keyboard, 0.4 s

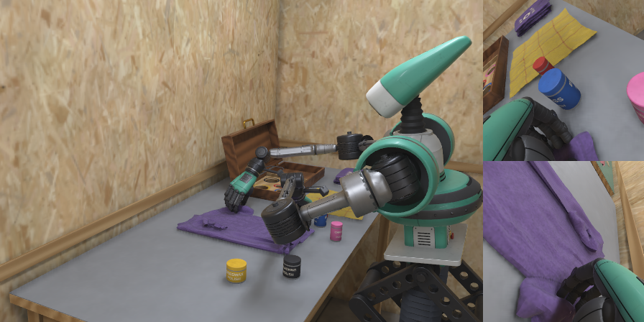R 5 673 1780, -24 96 15, -52 0 -85, 32, tips 15 24 124, 21 71 125, 4 71 125, -12 70 122, -27 72 109. L 234 673 1608, 1 100 -1, -43 -1 -90, 19, tips 15 -31 124, 21 -63 125, 4 -65 125, -12 -62 122, -27 -64 109. Base. Camera 690, 1 26 96, 100 -2 0

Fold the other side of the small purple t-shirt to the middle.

R> a1 s3 x32 thumb 3 33 -11 index 0 -16 -4 middle 0 -9 -3 ring 0 -6 0 little 0 -7 0 L> a1 f1 s2 x19 thumb 2 -17 -7 index -1 11 -3 middle 0 6 -2 ring 0 1 0 little 0 2 0
